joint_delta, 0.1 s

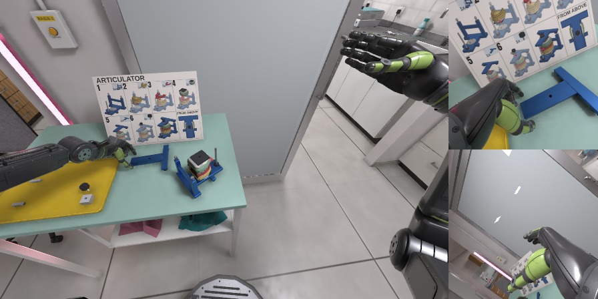R joints 36 33 16 114 90 -64 68, 473 -227 461, 10 99 10, 99 -11 12, 96, tips 15 -12 123, 21 106 124, 4 106 125, -13 107 122, -28 104 102. L joints 76 71 -100 86 76 -26 41, 539 418 21, 7 -28 -96, -98 -22 -1, 39, tips 15 -10 124, 15 -84 125, 6 -44 74, -10 -40 65, -22 -39 59. Torso joints 448. Base. Camera 103 6 568, 69 4 -73, 7 -100 0

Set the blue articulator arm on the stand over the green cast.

L502501501504495497505501t500500500i500500500m500500500r500500500l501500501 B500500500
